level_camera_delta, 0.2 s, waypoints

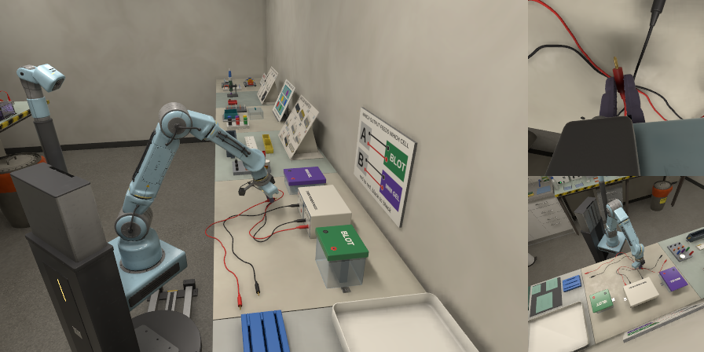R 8 685 1205, 29 94 17, 48 1 -88, 11. Base. Camera 749, -1 44 90, 100 2 0

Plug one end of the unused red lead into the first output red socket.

R570510440500534499489 B500500499
